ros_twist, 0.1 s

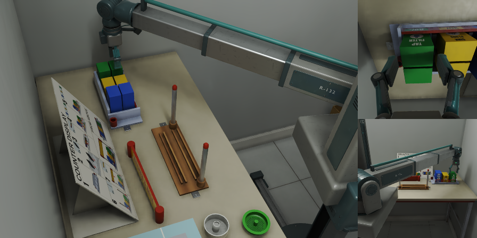R 581 775 981, 0 0 -100, -98 -20 0, 65. Base. Camera -703 764 1963, 69 -13 -71, -15 -99 4

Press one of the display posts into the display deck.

twist: {linear: {x: -0.099, y: -0.072, z: 0.114}, angular: {x: 0.00, y: 0.00, z: 0.00}}
gripper: {position: 0.037}
cmd_vel: {linear: {x: 0.000, y: 0.000}, angular: {z: 0.00}}
